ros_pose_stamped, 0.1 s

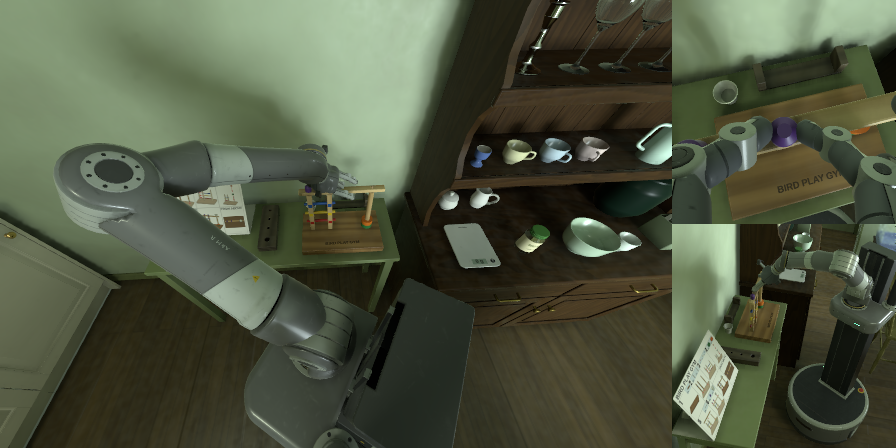R 312 -485 1077, 15 -58 -80, -97 -26 1, 17, tips 0 -21 175, 30 95 176, 0 19 177, -30 95 176. Base. Head -62 52. Camera -24 90 1693, 29 -54 -79, -88 -47 0
pose: {position: {x: 0.3123, y: -0.4846, z: 1.0766}, orientation: {x: 0.755, y: -0.576, z: 0.245, w: 0.194}}
gripper: {position: 0.0174}
thumb: {thumb_x: 0.0000, thumb_y: -0.0214, thumb_z: 0.1746}
index: {index_x: 0.0303, index_y: 0.0949, index_z: 0.1762}
middle: {middle_x: 0.0000, middle_y: 0.0193, middle_z: 0.1772}
ring: {ring_x: -0.0303, ring_y: 0.0954, ring_z: 0.1758}
base: {forward: 0.0000, left: 0.0000, turn_left: 0.000}
head: {pan: -1.082, tilt: 0.909}

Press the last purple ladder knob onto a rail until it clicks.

pose: {position: {x: 0.3126, y: -0.4847, z: 1.0857}, orientation: {x: 0.756, y: -0.575, z: 0.246, w: 0.193}}
gripper: {position: 0.0025}
thumb: {thumb_x: 0.0000, thumb_y: 0.0011, thumb_z: 0.1646}
index: {index_x: 0.0303, index_y: 0.0950, index_z: 0.1761}
middle: {middle_x: 0.0000, middle_y: -0.0163, middle_z: 0.1587}
ring: {ring_x: -0.0303, ring_y: 0.0951, ring_z: 0.1760}
head: {pan: -1.081, tilt: 0.909}
